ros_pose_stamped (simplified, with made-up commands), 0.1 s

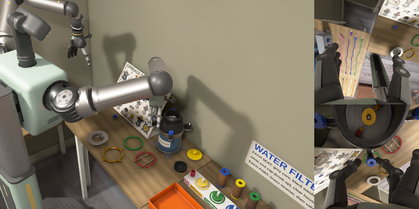R 540 -289 201, 0 0 -100, -82 -58 0, 33, tips 0 -22 144, 23 102 129, 0 29 148, -23 103 129. L 478 236 348, -1 0 -100, 0 -100 0, 126, tips 0 76 145, 23 -74 147, 0 -74 147, -23 -74 147. Base. Camera -436 -1033 1201, 64 48 -60, 64 -76 7
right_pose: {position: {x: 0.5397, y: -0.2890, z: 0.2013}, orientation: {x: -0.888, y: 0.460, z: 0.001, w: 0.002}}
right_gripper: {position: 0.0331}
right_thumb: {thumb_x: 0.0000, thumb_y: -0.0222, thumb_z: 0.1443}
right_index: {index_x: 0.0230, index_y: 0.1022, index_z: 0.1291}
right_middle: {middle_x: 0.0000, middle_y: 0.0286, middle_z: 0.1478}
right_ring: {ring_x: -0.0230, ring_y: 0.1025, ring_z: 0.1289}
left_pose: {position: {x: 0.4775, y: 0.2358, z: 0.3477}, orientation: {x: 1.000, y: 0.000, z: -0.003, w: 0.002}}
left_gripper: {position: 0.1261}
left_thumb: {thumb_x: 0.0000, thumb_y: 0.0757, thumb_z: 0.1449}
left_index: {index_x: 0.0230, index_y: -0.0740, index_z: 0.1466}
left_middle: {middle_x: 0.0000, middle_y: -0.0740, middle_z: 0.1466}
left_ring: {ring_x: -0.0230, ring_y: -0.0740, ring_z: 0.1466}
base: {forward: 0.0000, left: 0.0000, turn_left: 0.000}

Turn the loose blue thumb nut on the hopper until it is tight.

right_pose: {position: {x: 0.5353, y: -0.2754, z: 0.2014}, orientation: {x: -0.888, y: 0.460, z: 0.000, w: 0.005}}
right_gripper: {position: 0.0191}
right_thumb: {thumb_x: 0.0000, thumb_y: -0.0243, thumb_z: 0.1452}
right_index: {index_x: 0.0230, index_y: 0.1020, index_z: 0.1291}
right_middle: {middle_x: 0.0000, middle_y: 0.0206, middle_z: 0.1458}
right_ring: {ring_x: -0.0230, ring_y: 0.1021, ring_z: 0.1294}
left_pose: {position: {x: 0.4764, y: 0.2355, z: 0.3485}, orientation: {x: 1.000, y: 0.000, z: -0.002, w: 0.002}}
base: {forward: -0.0001, left: 0.0000, turn_left: 0.001}
